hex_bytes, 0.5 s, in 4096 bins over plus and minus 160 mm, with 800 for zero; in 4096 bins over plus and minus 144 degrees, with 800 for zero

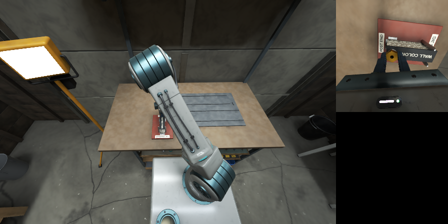R -43 695 492, 0 100 0, 22 0 -98, 26. Base. Camera 795, 0 81 59, 100 0 0

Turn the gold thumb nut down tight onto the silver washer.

80A7FC8027F97FDB28FF0800800800
